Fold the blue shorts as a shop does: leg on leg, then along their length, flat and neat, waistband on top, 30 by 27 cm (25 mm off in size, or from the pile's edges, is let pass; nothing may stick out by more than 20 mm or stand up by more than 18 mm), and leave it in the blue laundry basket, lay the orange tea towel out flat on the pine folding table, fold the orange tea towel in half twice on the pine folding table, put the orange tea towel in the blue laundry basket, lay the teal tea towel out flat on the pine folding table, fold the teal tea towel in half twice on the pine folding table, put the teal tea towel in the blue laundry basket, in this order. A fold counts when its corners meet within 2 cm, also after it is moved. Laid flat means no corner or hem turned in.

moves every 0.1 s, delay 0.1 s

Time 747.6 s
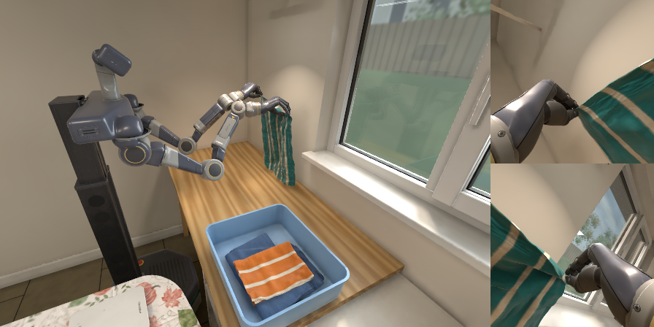C527 R544574515581557512556418509000t512538624i520550626m505552626r487547621l472549609e459623454 L515565579562543565461589479000t515457624i522447626m505454624r488453622l473451609e418623522

R462531482499500506500 L462531483497500505500
R463531482499500507500 L462532484497500505500
R463532481498500507500 L462532483497500505500
R464533481498500507500e479524485 L463533482497499505500
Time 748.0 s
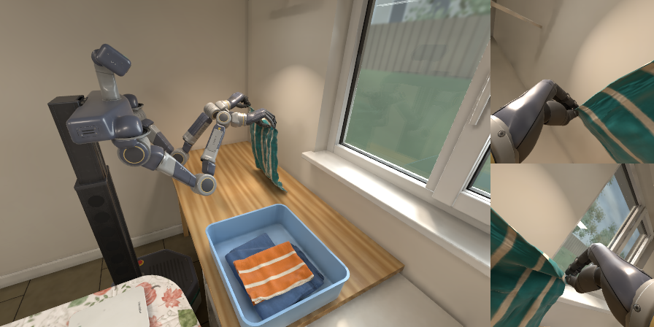C527 R529586508577563512562422509000t512538624i520550626m505552626r487547621l472549609e452633450 L500577572560549564455586476000t515457624i522447626m505454624r488453622l473451609e409634519

R464533481498500507500 L464533482497499505500
R465534482498500507500 L465534483496500506500
R466535482499500507500 L465535483496500506500
R466535482499499507500 L465536483497500505500
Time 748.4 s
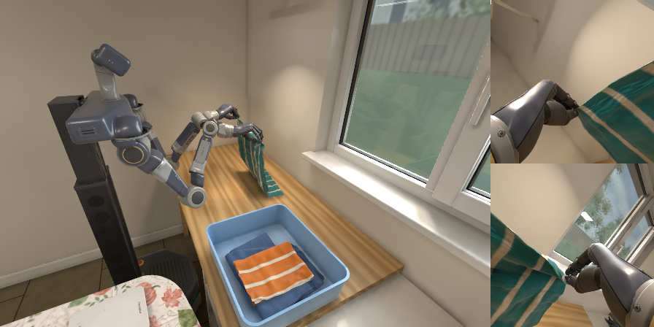C527 R511603499569571511571430511000t512538624i520550626m505552626r487547621l472549609e437646442 L483594563555557561448581472000t515456624i522447626m505454624r488453622l473451609e390648517

R466535482498499507500 L465535483497499505500
R466535483498499507500 L465535483497499505500
R466536483498498507500 L466536483497500505500
R467536483498498507500 L466537484497500505500
